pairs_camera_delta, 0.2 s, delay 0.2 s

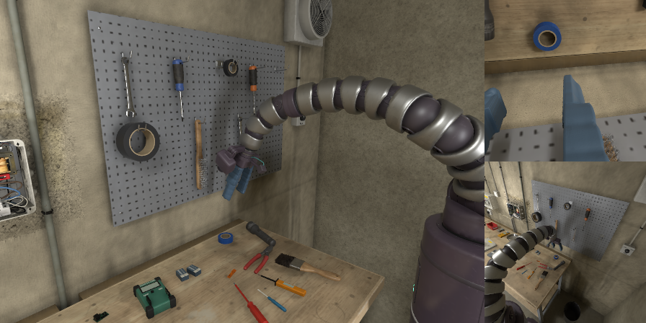R -55 129 1099, -36 86 37, -55 13 -82, 77. Camera 595, 0 -97 -24

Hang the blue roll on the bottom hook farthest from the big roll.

position x=-19 y=+84 z=+28 rotation rx=-3.6 ry=-0.1 rz=-5.4 grip=-1
